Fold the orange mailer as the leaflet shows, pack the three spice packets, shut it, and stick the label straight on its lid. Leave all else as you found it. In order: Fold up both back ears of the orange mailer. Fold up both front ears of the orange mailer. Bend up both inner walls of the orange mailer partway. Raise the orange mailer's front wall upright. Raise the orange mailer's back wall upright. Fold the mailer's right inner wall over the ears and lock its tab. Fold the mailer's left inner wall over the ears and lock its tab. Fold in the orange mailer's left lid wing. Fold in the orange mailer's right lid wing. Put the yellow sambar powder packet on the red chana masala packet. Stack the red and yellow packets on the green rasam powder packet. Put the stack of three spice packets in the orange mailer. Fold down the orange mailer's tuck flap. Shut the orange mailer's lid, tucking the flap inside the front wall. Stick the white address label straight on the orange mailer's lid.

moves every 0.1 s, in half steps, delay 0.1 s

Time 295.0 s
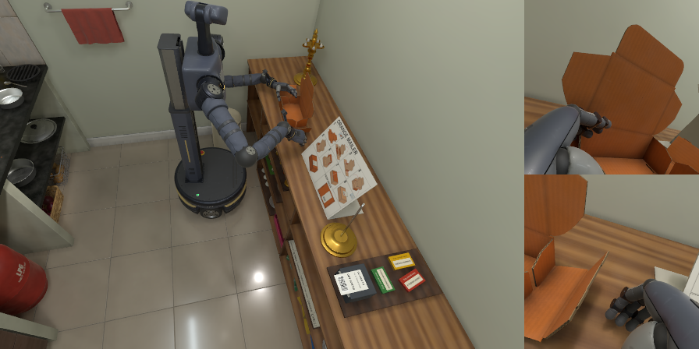C553 R566790528496593537599500511045t515517624i521577625m504577625r488577621l473580609e498731442 L556783611522531408406534489089t518498626i521395624m504393624r487392621l472394601e445787648

hold
R512504512501502484500 L502502504499502503500
R523510524503504470500 L502502504499504503500
R525514533503504465500 L502502504499504503500
R526512532502504463500 L502502504499504503500
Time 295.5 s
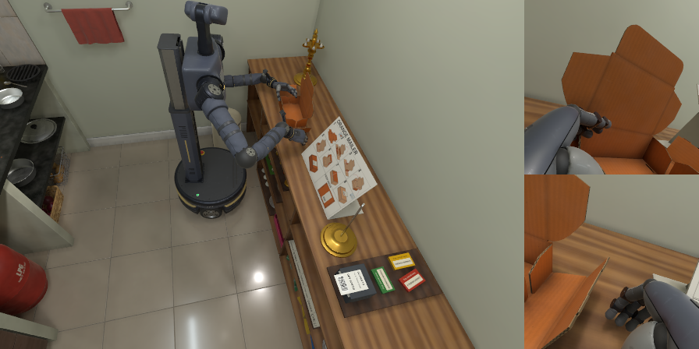C553 R569792531509592538599486510045t515517624i521577625m504577625r488577621l473580609e498737444 L556783612520531407406534491089t518498626i521395624m504393624r487392621l472394601e446787649

R526512532504504462500 L502502504499504503500
R525512534504504467500 L502502504499504503500
R524512540501502479500e510544535
R520508546499502489500e522530536
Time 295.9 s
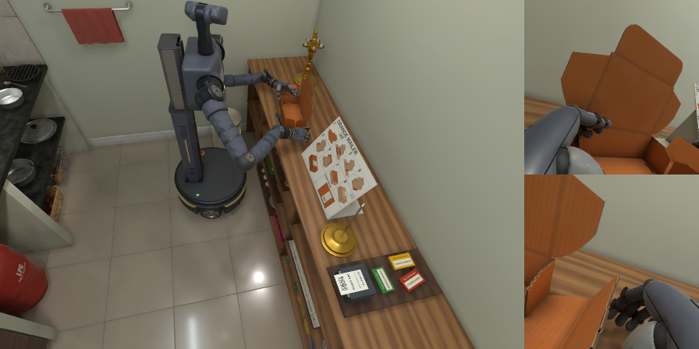C553 R576794540533586540592462507045t515517624i521577625m504577625r488577621l473580609e497749450 L556783612518531407406533493089t518498626i521395624m504393624r487392621l472394601e447787650

R509494538498506483500
R498480528495510476500 L501502502
R492468526491500473500
R494462529487486473500
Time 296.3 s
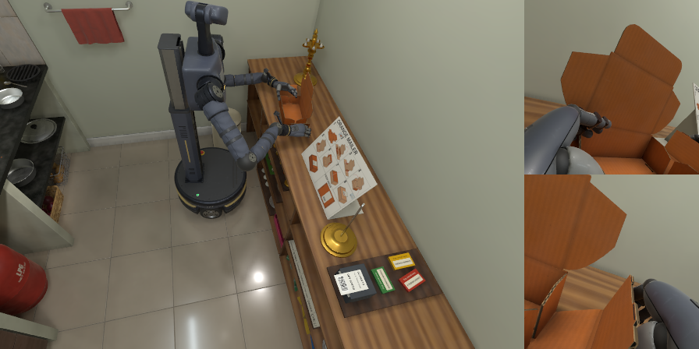C553 R577791546545582536587450504045t515517624i521577625m504577625r488577621l473580609e498756455 L556783612518531407406533493089t518498626i521395624m504393624r487392621l472394601e447787650

R496466533481482474500
R495472536477484476500
R496480538474486479500i500500501
R497484535475488481500e525492519
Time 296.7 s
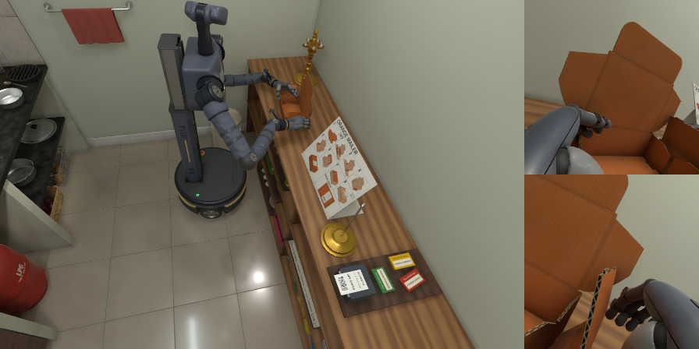C553 R577784552556577530575437522045t515517624i521577625m504577625r488577621l473580609e501755458 L556783612517531407406533493089t518498626i521395624m504393624r487392621l472394601e447787650

R498490523485492487500
Ri500499500
hold
hold
